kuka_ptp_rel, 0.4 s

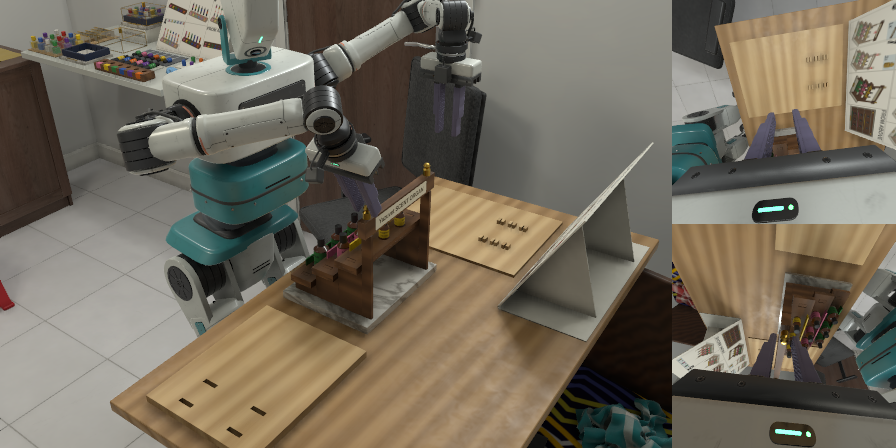R joints 115 38 -98 80 -51 83 -52, 504 -115 283, -4 46 -89, -100 -8 0, 28. L joints 134 55 -111 102 117 -101 140, 413 290 281, 0 0 -100, 100 8 0, 32. Torso joints 343. Base. Camera 1242 -1005 922, -58 64 -51, 75 66 -3

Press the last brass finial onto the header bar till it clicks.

R: PTP_REL {A1 3.04, A2 3.76, A3 -0.51, A4 0.21, A5 1.64, A6 3.79, A7 -1.82}
L: PTP_REL {A1 0.05, A2 -0.07, A3 0.03, A4 -0.03, A5 0.06, A6 -0.06, A7 0.04}
